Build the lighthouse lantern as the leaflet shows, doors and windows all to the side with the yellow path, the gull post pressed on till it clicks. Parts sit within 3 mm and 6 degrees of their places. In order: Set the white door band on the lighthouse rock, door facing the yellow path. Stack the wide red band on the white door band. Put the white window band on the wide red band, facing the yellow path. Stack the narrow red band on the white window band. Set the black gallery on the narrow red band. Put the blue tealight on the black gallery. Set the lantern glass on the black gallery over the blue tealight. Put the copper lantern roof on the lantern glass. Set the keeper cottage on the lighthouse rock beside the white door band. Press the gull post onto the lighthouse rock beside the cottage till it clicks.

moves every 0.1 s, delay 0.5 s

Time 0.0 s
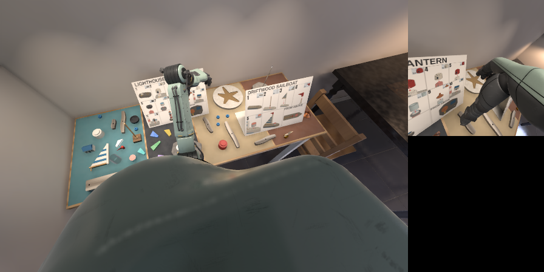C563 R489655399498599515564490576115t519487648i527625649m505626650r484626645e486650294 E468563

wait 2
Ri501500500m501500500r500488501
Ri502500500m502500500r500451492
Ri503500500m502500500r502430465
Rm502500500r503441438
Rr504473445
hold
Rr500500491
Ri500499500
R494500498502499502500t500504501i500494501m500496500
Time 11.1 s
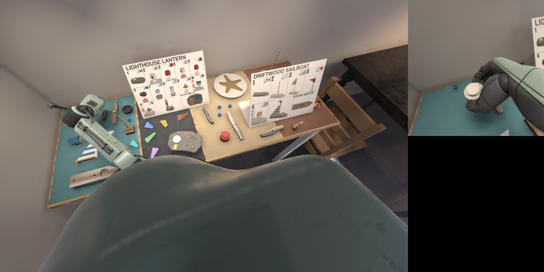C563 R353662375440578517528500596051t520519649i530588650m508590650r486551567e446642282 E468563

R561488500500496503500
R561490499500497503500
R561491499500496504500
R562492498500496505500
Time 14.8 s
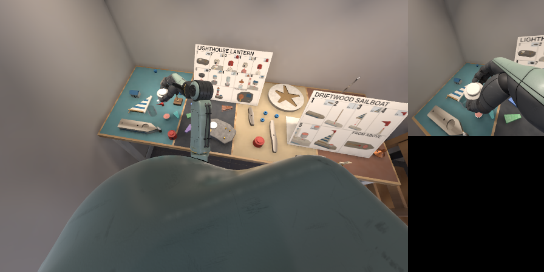C563 R453640377427568499499500600051t520519649i530588650m508590650r486551567e496657280 E468563

B488499547
B490499541
B491499535
B492500529
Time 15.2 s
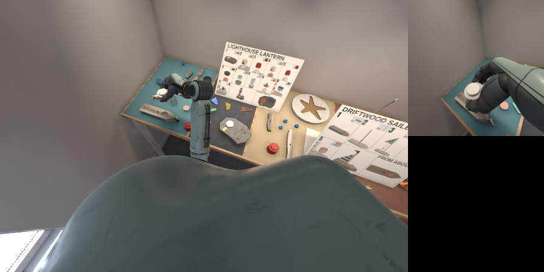C563 R453640377427568499499500600051t520519649i530588650m508590650r486551567e496657280 E468563

R501500500 B494500522
R502500500 B497500515
B498500508
B496500499
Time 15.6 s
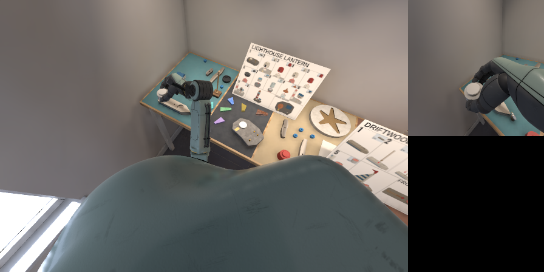C563 R453640378427568499499500600051t520519649i530588650m508590650r486551567e496657280 E468563

B489500488
B478500477
R503498498 B466501466
R504497497 B457501456
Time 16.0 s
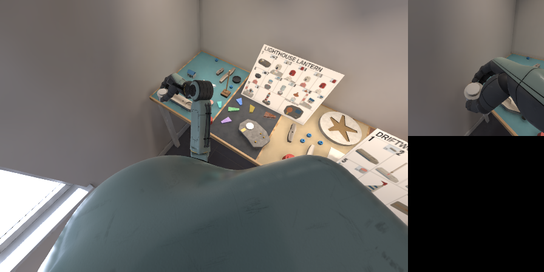C563 R453640378427568499499500600051t520519649i530588650m508590650r486551567e496657280 E468563

B451502450
R501499499 B446503446
R500500500 B444503445
B444503446
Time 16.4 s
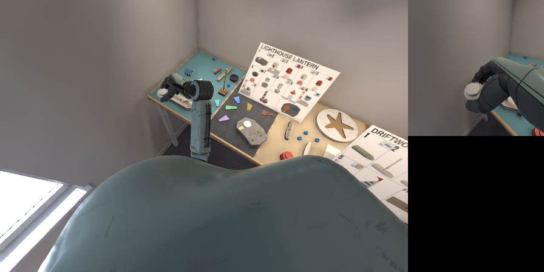C563 R453641377427569499499500600051t520519649i530588650m508590650r486551567e497657278 E468563

B447503448
B452502453
B459502461
B468501469
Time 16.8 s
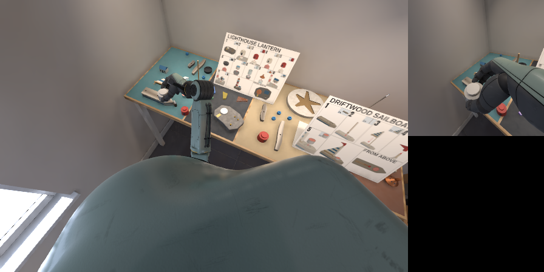C563 R453640377427568499499500600051t520519649i530588650m508590650r486551567e496657279 E468563

R498501501 B478501480
R497501501 B490500491
hold
hold
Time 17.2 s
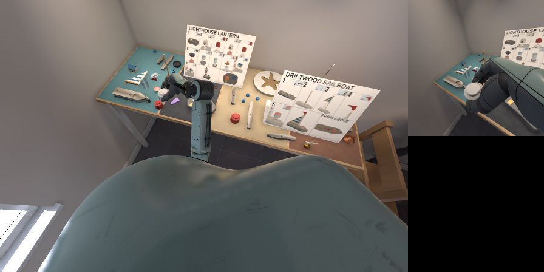C563 R453640378427568499499500600051t520519649i530588650m508590650r486551567e495657280 E468563

hold
hold
hold
hold
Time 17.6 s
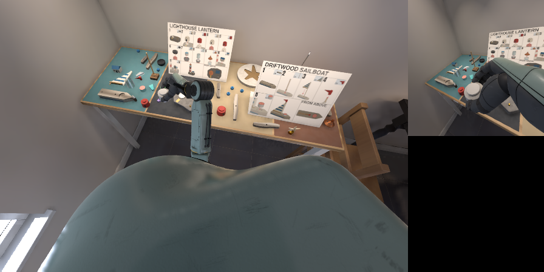C563 R453640378427568499499500600051t520519649i530588650m508590650r486551567e495657280 E468563

hold
hold
hold
R506505506500499500500
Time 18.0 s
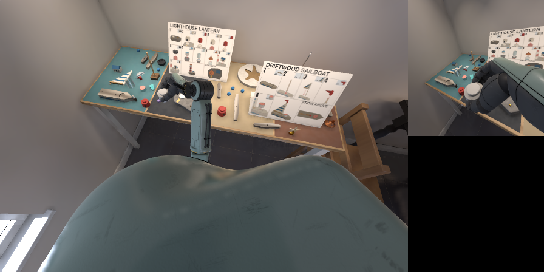C563 R453640378427568499499500600051t520519649i530588650m508590650r486551567e496657280 E468563

R512511515500498500500
R519518525500497500500
R525524532500497499500
R529527536500496499500
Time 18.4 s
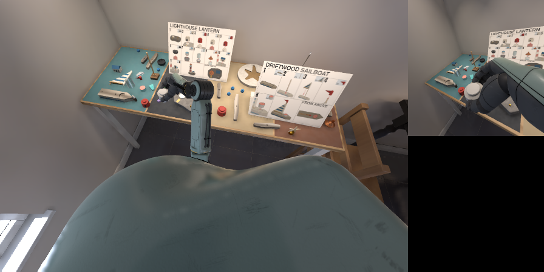C563 R453640377427568499499500600051t520519649i530588650m508590650r486551567e496657279 E468563

R529528536500496499500
R528527535501496499500
R526525533501497499500
R524523531500497499500
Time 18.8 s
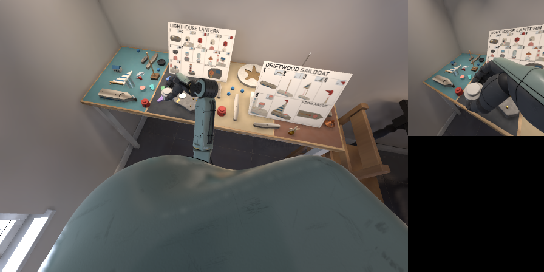C563 R459646386427569496495500600051t520519649i530588650m508590650r486551567e499654286 E468563

R522521528500497499500
R521520526501498499500
R519518523501498499500
R516516521501498498500
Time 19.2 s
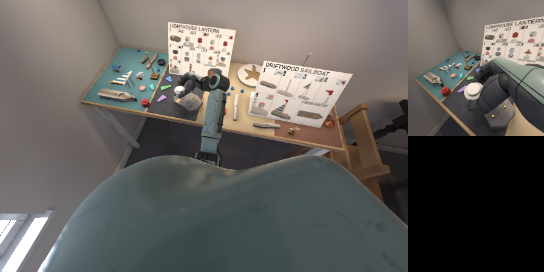C563 R470657399428569491488500599051t520519649i530588650m508590650r486551567e504649294 E468563

R514514519501498498500
R510511513500499499500
R506506508
R503503504
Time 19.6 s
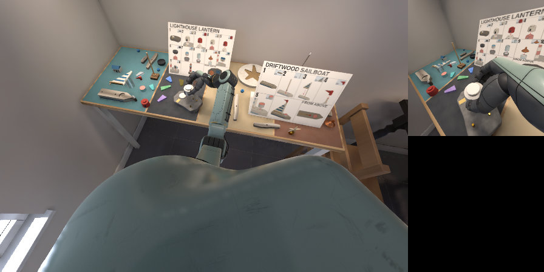C563 R480667412429569488483500599051t520519649i530588650m508590650r486551567e510640306 E468563

R502501502
R501500502
R501500501
hold
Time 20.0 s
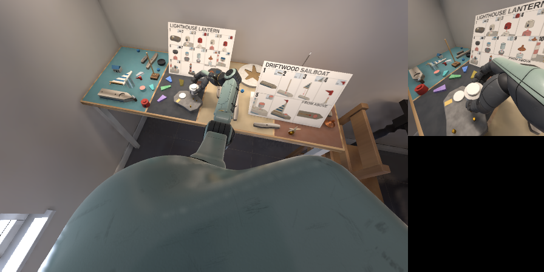C563 R487674420430570485480501598051t520519649i530588650m508590650r486551567e514628317 E468563

hold
hold
R490499498500499500500
R479500496
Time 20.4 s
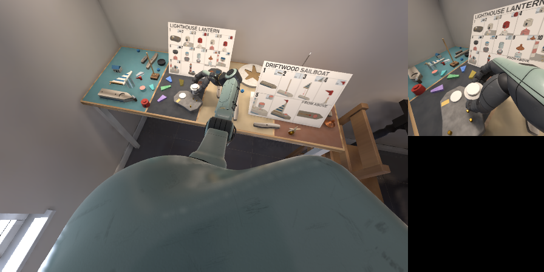C563 R487674421430570486480500598051t520519649i530588650m508590650r486551567e515627318 E468563

R468501493
R462502492
R465503493
R474505494
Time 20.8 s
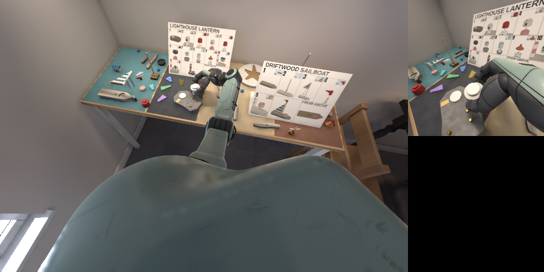C563 R486674421430570485480500598051t520519649i530588650m508590650r486551567e514628318 E468563

R486508497
R494509499
R499508499
R500507499
